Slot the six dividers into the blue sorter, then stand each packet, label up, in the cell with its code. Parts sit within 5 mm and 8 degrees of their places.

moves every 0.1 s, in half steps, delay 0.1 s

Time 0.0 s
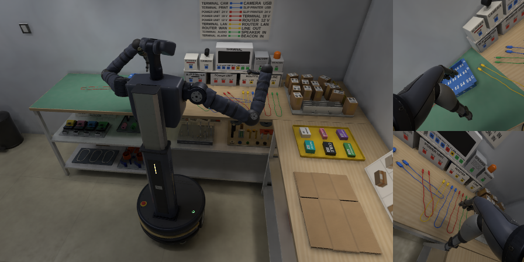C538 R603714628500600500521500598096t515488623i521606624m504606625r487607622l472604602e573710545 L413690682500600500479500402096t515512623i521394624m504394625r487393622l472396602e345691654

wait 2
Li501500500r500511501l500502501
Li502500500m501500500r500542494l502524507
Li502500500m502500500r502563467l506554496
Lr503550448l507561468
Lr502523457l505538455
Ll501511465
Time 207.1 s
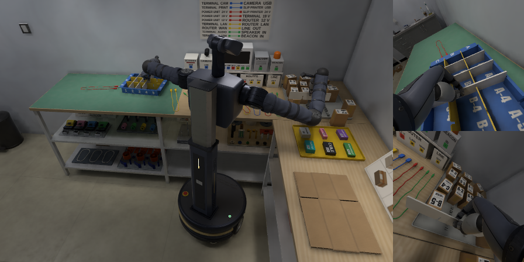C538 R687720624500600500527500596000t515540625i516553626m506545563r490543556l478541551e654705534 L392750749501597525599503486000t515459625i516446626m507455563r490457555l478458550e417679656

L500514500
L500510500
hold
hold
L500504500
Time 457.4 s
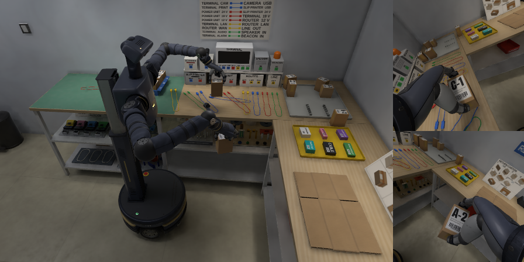C538 R534710507494597525597500523073t515502625i524590625m506591625r490543556l478542551e451670442 L529707652500597474400500499073t515497625i524409625m506408625r490458556l478459551e435669711

B500500552
L499498503 B500500557
R501498502 B500500562
L498500501 B500500565
Rt502523500m499488500 B500500569
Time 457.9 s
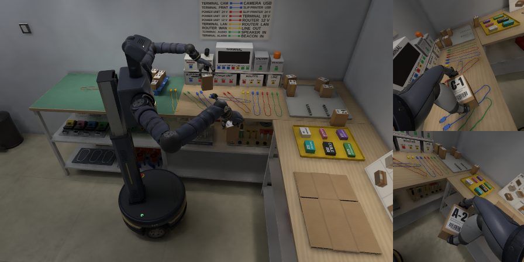C538 R545710536489597524591500542073t515502625i524590625m506591625r490543556l478542551e478670456 L510707677506597475402500478073t515497625i524409625m506408625r490458556l478459551e405669715

B500500572
L498498501 B500500576
B500500579
R498500501 B500500581
B500500583
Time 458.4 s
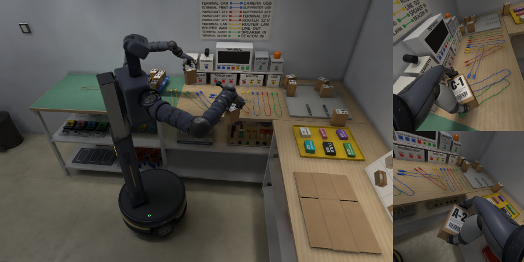C538 R550710577483597520576500566073t516502625i524591625m506590626r490543556l478542551e508670482 L477707703512597477412500452073t515497625i524409625m506408625r490458556l478459551e365669710

B500500585
B500500587
B500500588
B500500588
B500500588
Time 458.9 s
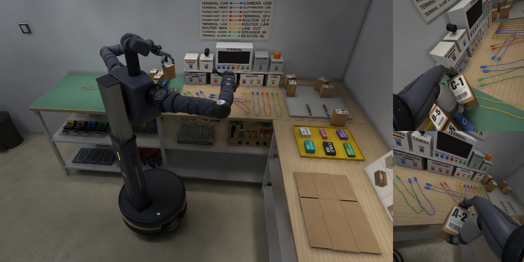C538 R541710624478597513551500586073t516502625i524591625m506590626r490543556l478542551e532670521 L433707721519597482432500427073t515497625i524409625m506408625r490458556l478459551e324669692

Rt500523499 Lm499512500r500499500 B500500588
B500500588
B500500587
B500500585
B500500583
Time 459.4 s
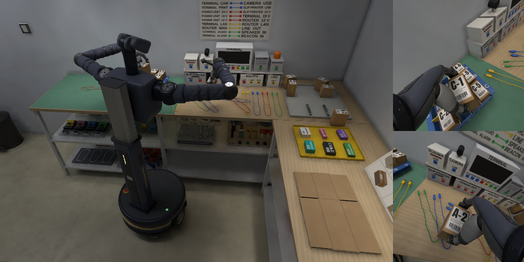C538 R518710666475597505521500598073t516502625i524591625m506590626r490543556l478542551e542670565 L384707723524597489458500409073t515497625i524409625m506409626r490457556l478459551e290669661

B500500581
B500500579
B500500575
B500500572
B500500569
